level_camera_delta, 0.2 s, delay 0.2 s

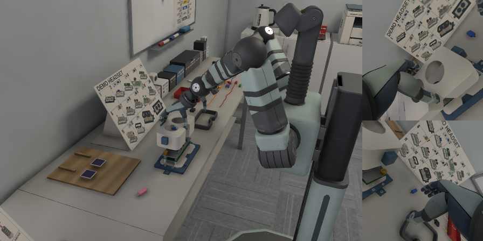R 80 621 1291, 0 100 0, -95 0 32, 69, tips 13 -1 104, 18 79 105, 3 82 105, -11 81 102. L -7 598 1099, -1 100 -1, 93 0 -37, 73, tips 12 3 105, 18 -82 105, 4 -83 105, -10 -83 102. Base. Camera 752, 1 47 88, 100 -3 0

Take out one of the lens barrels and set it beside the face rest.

R463511411500491500499i500500500m500498500r500498500 L462494457500500501485t501483501i500511501m500506500r500502500 B500500500
